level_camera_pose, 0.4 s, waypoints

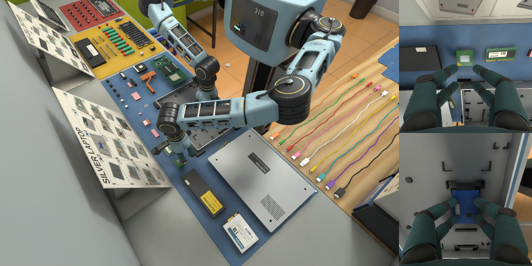R 16 722 591, 0 100 0, 80 0 60, 28, tips 19 -22 131, 19 23 131, -19 23 131, -19 -22 131. L -76 688 365, 7 100 5, -58 0 82, 25, tips 19 20 131, 19 -21 131, -19 -21 131, -19 21 131. Base. Camera 750, -2 84 55, 100 2 0
R504680398500600500580500560028t500500500i500500500m500500500r500500500 L481672341507600505442500582025t500500500i500500500m500500500r500500500 B500500500

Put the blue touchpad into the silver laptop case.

R504681398500600500581500559014t500502499i500495498m500495498r500504498 L481672341506600505442500582025t500501500
